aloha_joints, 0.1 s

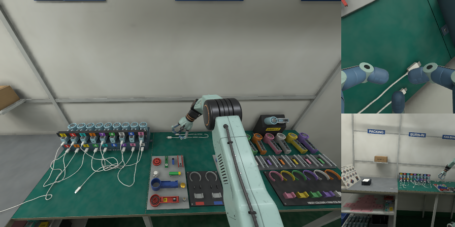R joints 26 51 67 36 61 -50, 595 -174 79, 18 43 -88, 98 2 21, 29, tips 0 -22 132, 20 11 132, -19 11 132. Torso joints 266. Base. Camera 50 168 731, 71 -38 -59, -47 -88 0
[0.457, 0.896, 1.167, 0.635, 1.073, -0.872, 0.20, 0.000, -0.022, 0.132, 0.020, 0.011, 0.132, -0.019, 0.011, 0.132, 0.266, 0.000, 0.000, 0.000]

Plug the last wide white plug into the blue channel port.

[0.472, 0.946, 1.096, 0.720, 1.075, -0.872, 0.20, 0.000, -0.022, 0.132, 0.020, 0.011, 0.132, -0.019, 0.011, 0.132, 0.266, 0.000, 0.000, 0.000]
